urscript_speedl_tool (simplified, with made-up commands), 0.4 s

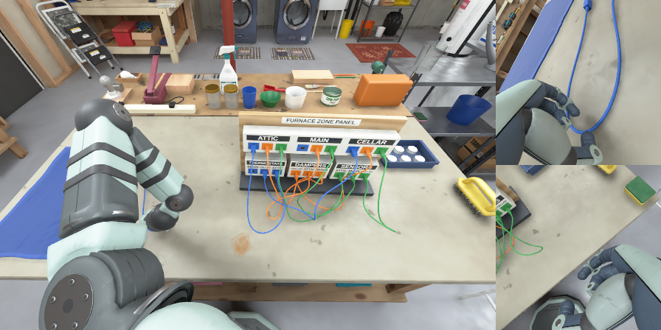R 496 328 98, -78 58 25, 63 72 30, 19, tips 14 17 91, 14 61 92, 5 36 62, -8 34 56. L -298 664 305, 0 100 0, 90 0 -44, 14, tips 14 -21 91, 14 -58 91, 5 -37 63, -8 -34 56. Base. Head 31 49. Camera 677, 0 75 66, 100 0 0

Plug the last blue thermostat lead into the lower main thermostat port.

right: speedl(in_tool([0.000, 0.000, 0.000, 0.00, 0.00, 0.00]), a=5)
right: rq_move(194)
right: set_thumb([0.000, 0.000, 0.000])
right: set_index([0.000, 0.000, 0.000])
right: set_middle([0.000, 0.000, 0.000])
right: set_ring([0.000, 0.000, 0.000])
left: speedl(in_tool([0.003, -0.004, -0.060, 0.01, 0.00, -0.01]), a=5)
left: rq_move(202)
left: set_thumb([0.000, 0.005, 0.001])
left: set_index([0.000, -0.006, 0.000])
left: set_middle([0.000, 0.000, 0.000])
left: set_ring([0.000, 0.000, 0.000])
set_base([0.000, 0.000, 0.000])
set_head([0.00, 0.00])
